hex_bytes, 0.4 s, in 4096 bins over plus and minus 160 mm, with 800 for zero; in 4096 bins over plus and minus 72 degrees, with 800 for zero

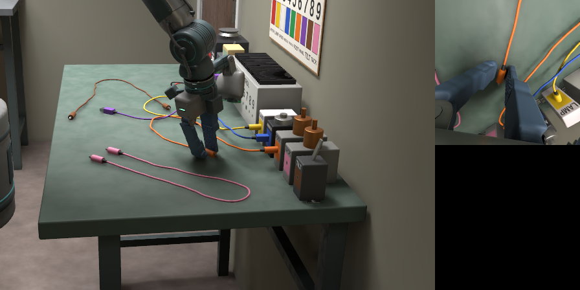R 3 503 1282, 16 97 18, 65 -24 72, 22. Base. Camera 520, 1 36 93, 100 -4 0

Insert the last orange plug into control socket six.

8007EA837800800800C2A800800800
